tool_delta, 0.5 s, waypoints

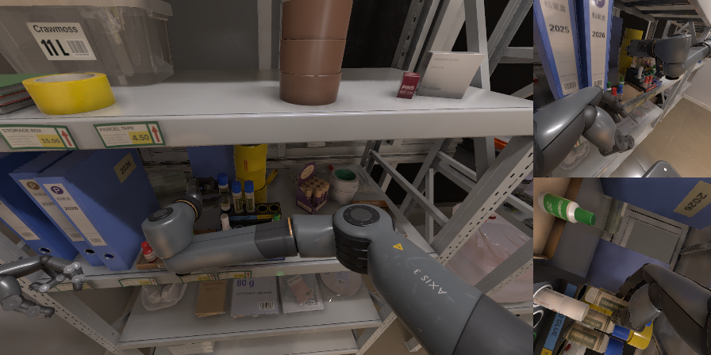R -131 374 453, 68 33 66, -68 -6 73, 20, tips 17 25 124, 25 61 125, 6 62 124, -14 42 56. L -412 430 190, 66 71 -25, -36 0 -93, 35, tips 17 -21 124, 26 -72 125, 6 -73 125, -13 -40 66. Base. Camera 1534, 0 58 81, 100 0 0

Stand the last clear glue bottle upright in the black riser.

R507499502499494502485t503519495i499489496m500494498r500500500 L500500500500500500499t500500500i500500500r500499499 B500500500
